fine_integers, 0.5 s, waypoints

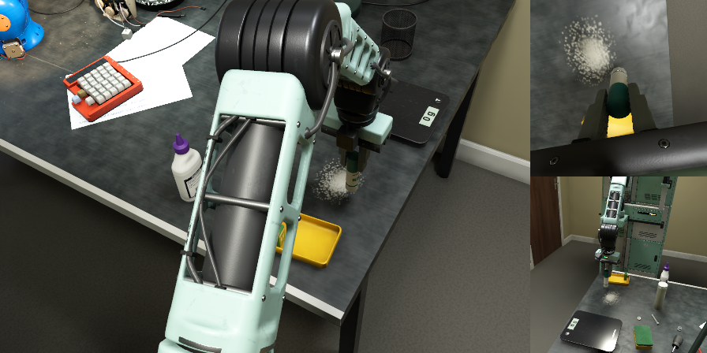R 797 -4 120, 1 0 -100, 0 -100 0, 23. Camera 194 -252 885, 50 38 -78, 52 -85 -8
79708,-366,11963,31395,-6,94,2346

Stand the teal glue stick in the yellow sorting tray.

65258,3726,14651,31383,-13,44,0
